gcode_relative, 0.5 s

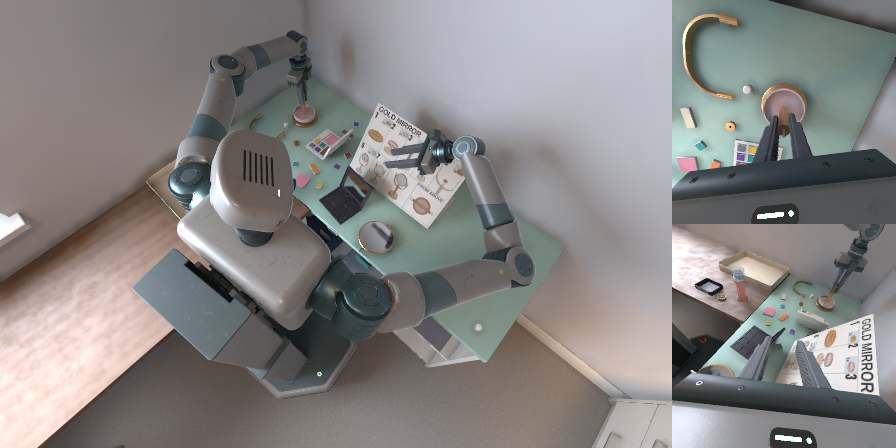R 593 -34 258, -13 78 -61, 98 20 5, 45. L 751 500 111, 0 -1 -100, 98 22 0, 18. Base. Camera -66 -281 1110, 36 27 -89, 59 -81 0

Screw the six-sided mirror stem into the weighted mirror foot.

T2 G91 G1 X0.4 Y-0.4 Z-0.1 A-0.2 B0.0 C-60.2 S7.4
